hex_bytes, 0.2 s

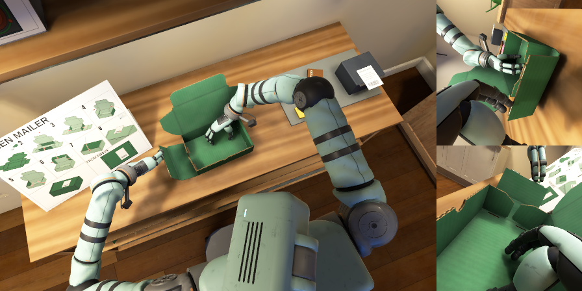R -18 989 364, 5 94 -33, -97 -3 -23, 53, tips 13 7 104, 18 72 105, 3 72 105. L -247 907 267, -10 85 52, -88 16 -44, 61, tips 13 -2 105, 17 -75 106, 3 -76 105. Base. Camera 1826, -3 94 33, 100 3 0

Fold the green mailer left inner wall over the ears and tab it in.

80080080080080080045880080080080080080080080080086586194D8D273577CBDD81768B7BE8028FA7EA80088B7E6800800800
